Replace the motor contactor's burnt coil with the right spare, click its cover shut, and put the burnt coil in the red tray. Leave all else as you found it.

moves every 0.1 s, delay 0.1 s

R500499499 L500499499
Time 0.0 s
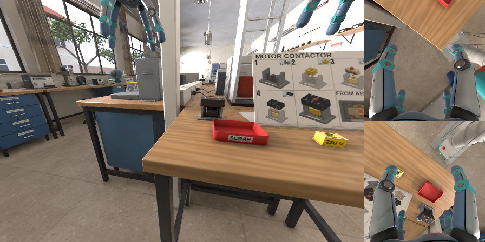C520 R567474302500600500408501540126t500427623i572500623m500572623r428500623e607432244 L472476331500600500592500460126t500573623i573500623m500427623r427500623e403435312 E522520

B500500498
B500500492
B500500482
B500500472
R500498498 B500499464
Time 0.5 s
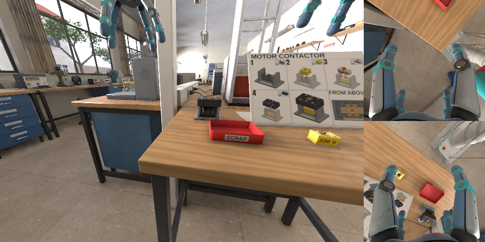C520 R567474302500600500408501540126t500427623i572500623m500572623r428500623e607433244 L472476331500600499592500460126t500573623i573500623m500427623r427500623e403435312 E522520

B500497458
L501499500 B500496451
B500494444
R501498499 B500493439
B500490434
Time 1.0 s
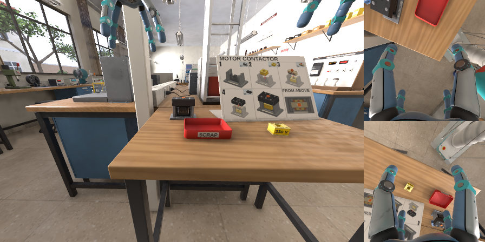C520 R567474302500600500408501540126t500427623i572500623m500572623r428500623e608433244 L472476331500600499592500460126t500573623i573500623m500427623r427500623e404435312 E522520

L500498500 B500488430
L501498500 B501486425
R500499499 B502483421
B503481421
B503478423
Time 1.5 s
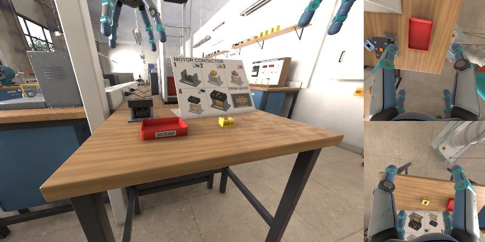C520 R567474302500600500408501540126t500427623i572500623m500572623r428500623e608433243 L473476331500600499592500460126t500573623i573500623m500427623r427500623e404435313 E522520

L500499499 B503475428
B503472432
B503469434
B502467437
R501499500 B502464445
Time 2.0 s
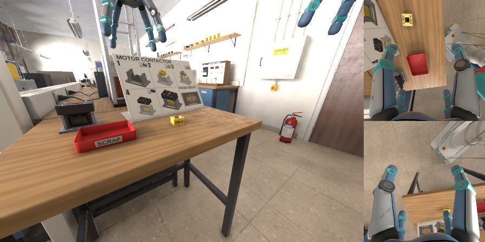C520 R567474302500600500408500540126t500427623i572500623m500572623r428500623e608433243 L473476331500600499592500460126t500573623i573500623m500427623r427500623e404435313 E522520

B501461450
B501458456
B501456463
B500454470
L499499500 B499452480
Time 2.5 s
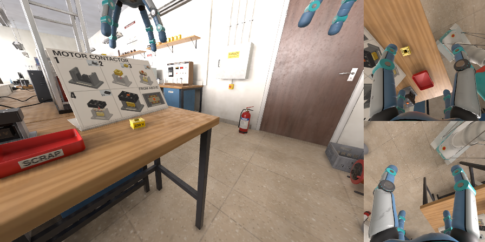C520 R567474302500600500408500540126t500427623i572500623m500572623r428500623e608432243 L473476331500600499592500460126t500573623i573500623m500427623r427500623e404435312 E522520

B499451480
L499498497 B498449483
B498448498
R497499500 B497447502
R497497498 B503447503
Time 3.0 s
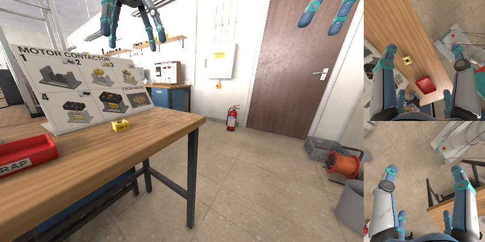C520 R567474302500600499408501540126t500427623i572500623m500572623r428500623e608432243 L472476331500600499592500460126t500573623i573500623m500427623r427500623e404435312 E522520

B516447502
L503501503 B530448513
L500502506 B536449519
B534450521
B524450522
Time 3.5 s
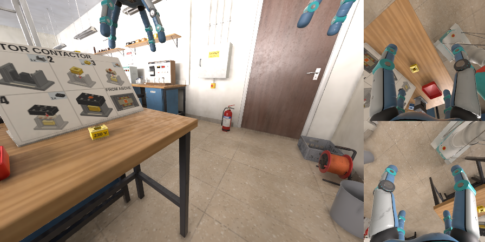C520 R567474302500600499408501540126t500427623i572500623m500572623r428500623e607432243 L472477331500600499592500460126t500573623i573500623m500427623r427500623e403435312 E522520

R498496496 B509450524
L498498497 B500450527
B498451522
B498454512
B500454524
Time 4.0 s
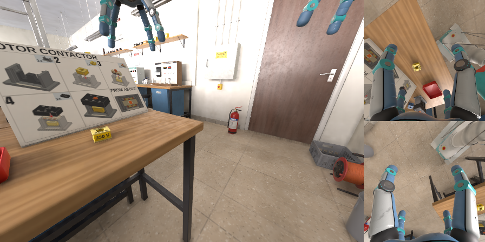C520 R567474302500600500408501540126t500427623i572500623m500572623r428500623e607432244 L472476331500600499592500460126t500573623i573500623m500427623r427500623e403435312 E522520

B501454537
B502454552
L498498499 B502456559
B502457563
B504459569
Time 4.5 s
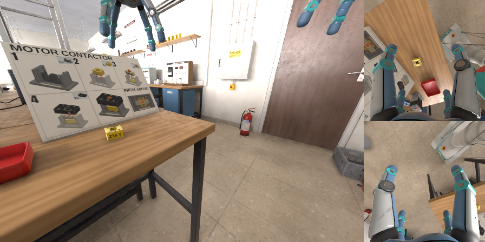C520 R567474302500600500408500540126t500427623i572500623m500572623r428500623e607433244 L472476331500600499592500460126t500573623i573500623m500427623r427500623e403435312 E522520

R498499500 L498499499 B505462572
B506464583
B506466590
R498498500 B507469591
B509472592
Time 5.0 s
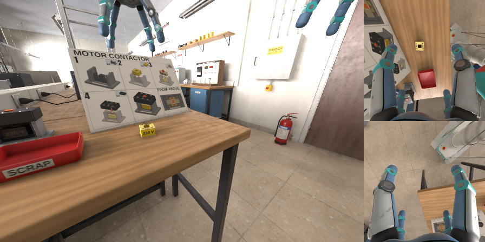C520 R566474302501600500408501540126t500427623i572500623m500572623r428500623e607433244 L472476331500600500592500460126t500573623i573500623m500427623r427500623e403435312 E522520

L501499500 B510475597
L499499500 B511477606
B511481606
B512485604
B513489602
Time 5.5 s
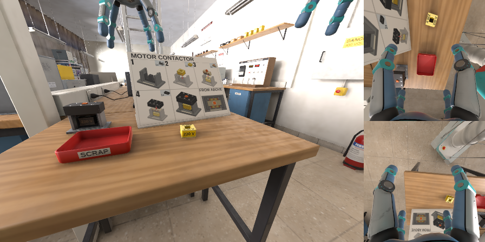C520 R566474302500600500408501540126t500427623i572500623m500572623r428500623e607433244 L471476331500600499592500460126t500573623i573500623m500427623r427500623e403435312 E522520

R500499500 B515492602
L499499500 B516495601
B516498599
B516501594
B517505587
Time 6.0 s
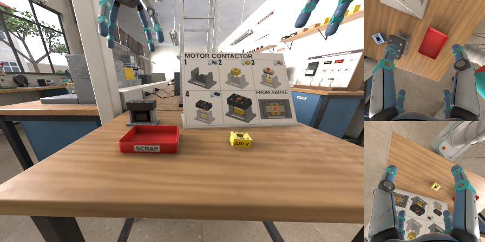C520 R566474302500600500408501540126t500427623i572500623m500572623r428500623e607433244 L471476331500600500592500460126t500573623i573500623m500427623r427500623e403435312 E522520

B517508581
R499499500 B516510575
B515514563
B514517550
L501499500 B512519543
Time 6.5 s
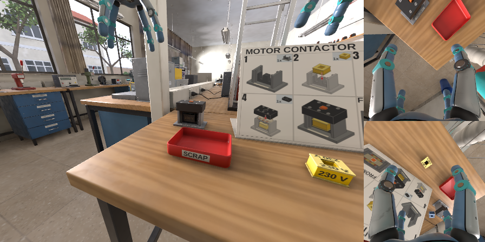C520 R566474302501600500408501540126t500427623i572500623m500572623r428500623e607433244 L471476331500600500592500460126t500573623i573500623m500427623r427500623e403435312 E522520

B511521540
B510524535
L500499500 B508526530
R501499499 B508528525
B508529524
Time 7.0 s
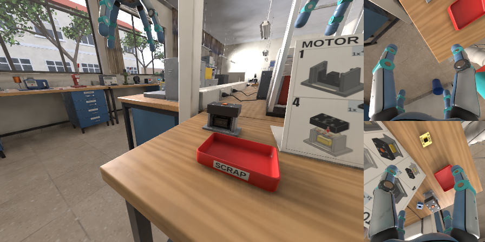C520 R566474302500600500408501540126t500427623i572500623m500572623r428500623e607433244 L472476331500600499592500460126t500573623i573500623m500427623r427500623e403435312 E522520

L499498500 B507531517
B507532515
B508533519
B508534511
B507535499
